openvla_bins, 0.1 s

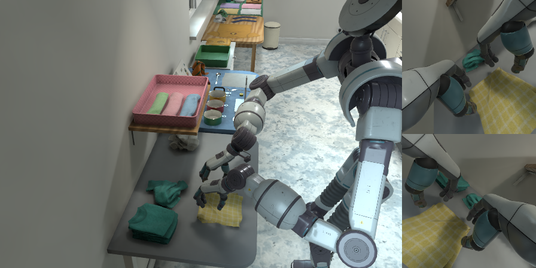R 66 221 1572, -3 85 53, -100 1 -9, 50, tips 21 23 153, 30 94 155, 6 93 155. L 46 299 1460, -2 81 59, 93 23 -28, 49, tips 21 -23 153, 30 -93 155, 6 -93 154. Base. Camera 1892, -1 -83 -56

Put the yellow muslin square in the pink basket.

123 129 129 127 129 125 107 128 128 128 128 128 128 128 128 128 123 129 130 128 131 125 105 128 128 128 128 128 128 128 128 128 128 128 128
